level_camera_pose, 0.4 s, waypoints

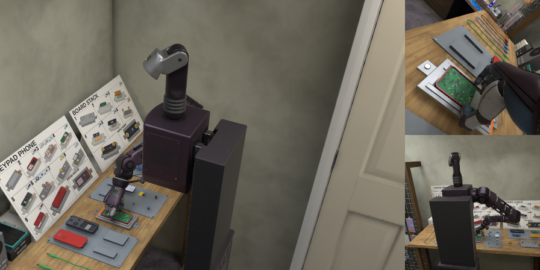R -216 1207 1316, 0 100 0, -34 0 -94, 27, tips 13 12 91, 13 66 91, 5 37 55, -8 35 49, -18 34 45. Base. Camera 2077, 5 53 85, 100 -9 0
R446802579500600500466500406027t500500500i500500500m500500500r500500500l500500500 B500500500

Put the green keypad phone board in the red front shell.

R446802579500600500466500406032t500497501i500503500m500500505r500499503l500499502
